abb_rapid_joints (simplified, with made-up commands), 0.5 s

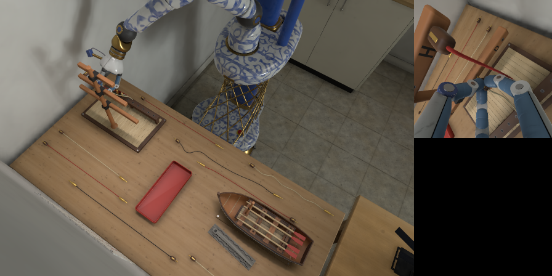R joints 18 44 -26 92 87 32 75, 643 -322 183, 68 -10 -73, -73 -6 -68, 4, tips 0 -6 144, 11 4 145, -12 5 145. Torso joints 589. Base. Camera 1043 387 1152, -42 -22 -88, -55 83 6
MoveAbsJ [17.9,43.5,-25.8,92.3,86.9,32.4,75.2], v10, fine, tool0;
g_MoveTo 4.3;
Set_thumb [0.0,-5.9,144.1];
Set_index [11.0,4.5,145.0];
Set_middle [-11.8,4.7,144.9];
Set_torso [588.7];
Set_base [0.0,0.0,0.0];

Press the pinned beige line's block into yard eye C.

MoveAbsJ [22.3,46.7,-24.8,86.7,83.0,42.2,84.8], v50, fine, tool0;
g_MoveTo 0.0;
Set_thumb [0.0,3.2,139.1];
Set_index [-6.9,-4.3,135.0];
Set_middle [6.3,-3.9,134.9];
